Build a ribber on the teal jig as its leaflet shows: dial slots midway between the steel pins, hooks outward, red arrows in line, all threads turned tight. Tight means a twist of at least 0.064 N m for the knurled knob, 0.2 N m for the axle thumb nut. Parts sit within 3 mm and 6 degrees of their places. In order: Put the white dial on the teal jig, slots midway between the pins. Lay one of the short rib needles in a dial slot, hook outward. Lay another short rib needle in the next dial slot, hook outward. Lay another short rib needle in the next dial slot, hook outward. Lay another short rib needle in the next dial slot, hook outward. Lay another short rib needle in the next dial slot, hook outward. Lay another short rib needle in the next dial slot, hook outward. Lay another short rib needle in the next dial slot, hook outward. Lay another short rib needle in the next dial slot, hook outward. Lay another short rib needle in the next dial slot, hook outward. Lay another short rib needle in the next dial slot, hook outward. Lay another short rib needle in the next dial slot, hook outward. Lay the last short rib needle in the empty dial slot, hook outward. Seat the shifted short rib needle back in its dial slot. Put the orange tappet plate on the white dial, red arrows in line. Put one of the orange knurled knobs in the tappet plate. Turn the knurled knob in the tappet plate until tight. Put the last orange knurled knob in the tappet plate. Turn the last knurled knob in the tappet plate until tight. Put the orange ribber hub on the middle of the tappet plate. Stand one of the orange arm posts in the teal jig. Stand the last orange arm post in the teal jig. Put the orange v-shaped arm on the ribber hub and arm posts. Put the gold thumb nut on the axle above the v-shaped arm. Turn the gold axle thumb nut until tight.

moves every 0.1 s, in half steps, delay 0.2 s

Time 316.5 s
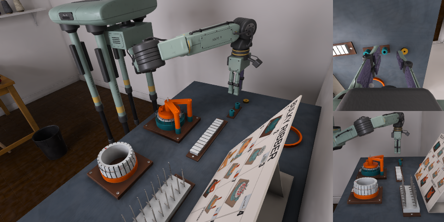C534 R572609439499600500568501573040e490554411

R525542510501492497500
R510524502
hold
hold
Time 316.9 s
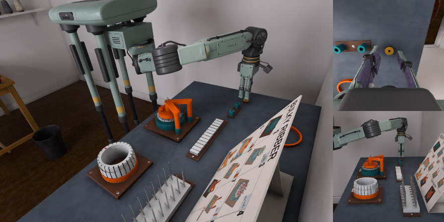C534 R582618443500600500563500578040e497559412

hold
hold
R499510498
R500522500
R498528501
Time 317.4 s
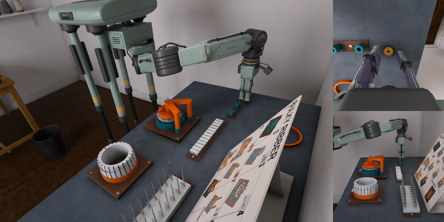C534 R582619443500600500563500578040e497559412

R498524501
R500516500
R502508499
hold
